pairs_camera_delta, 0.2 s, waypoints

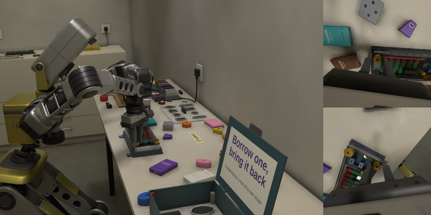R -96 132 1486, 3 95 30, -55 27 -79, 28. L -73 64 1697, 3 95 30, 10 30 -95, 28. Base. Camera 1430, -3 -95 -30

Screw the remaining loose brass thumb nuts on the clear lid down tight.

R: position x=+1 y=+1 z=+0 rotation rx=-0.8 ry=-28.6 rz=-9.1 | L: position x=+0 y=+0 z=+0 rotation rx=-0.8 ry=-28.6 rz=-9.1
